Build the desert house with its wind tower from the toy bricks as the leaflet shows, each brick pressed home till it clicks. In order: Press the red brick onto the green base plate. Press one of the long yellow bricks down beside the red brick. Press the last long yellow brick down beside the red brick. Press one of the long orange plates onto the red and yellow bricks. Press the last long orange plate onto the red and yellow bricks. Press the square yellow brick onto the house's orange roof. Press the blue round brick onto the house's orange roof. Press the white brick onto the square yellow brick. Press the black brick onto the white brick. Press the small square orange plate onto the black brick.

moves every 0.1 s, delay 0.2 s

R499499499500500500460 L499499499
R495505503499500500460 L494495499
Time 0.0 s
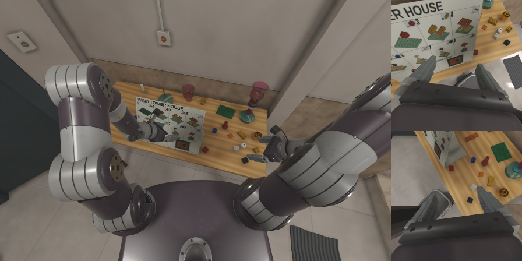C558 R567653331453579540561496579094e580541295 L467660356544577546573499432094e444548312

R488513510499501500460 L485488499499500500500
R480522517498501500487 L475481499498501501500
R473529520497501500500 L467476499498501502500
R469533521496502500500 L463473498498500503500
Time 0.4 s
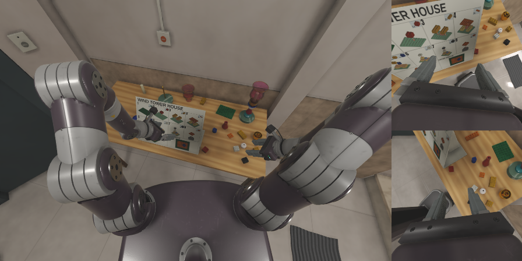C558 R562659336453579539561498579041e579545303 L461655356544578545572499431094e441544309

R468534521497503500500 L461472497498500503500
R469534520497503499500 L462472497498501503500
R468534519498503498500 L464471496498501503500
R468533518499503498500 L470476496498500503500
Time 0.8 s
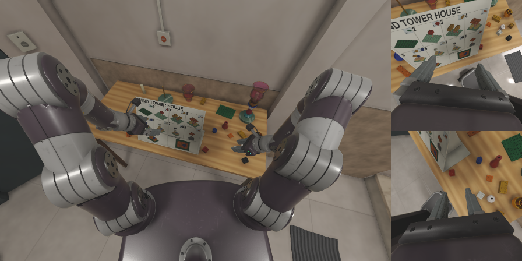C558 R548675345454582535563503577041e572558319 L445643355541581542572500430094e436536299

R468533518499503498500 L478482496498500502500
R467534518499504498500 L487489498498500501500
R466534517499504497500 L495495499
R465534516500504497500
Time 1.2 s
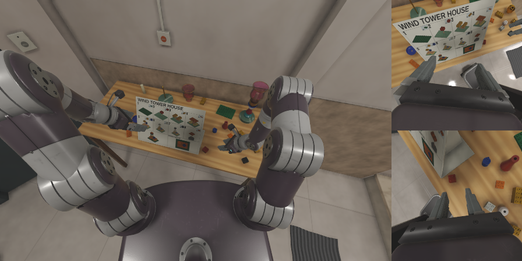C558 R534690354458584535567503574041e558572331 L435635354538583540572500430094e435533294

R466533514501504497500
R470528511501503498500
R476521507501503499500
R486512504501502499500
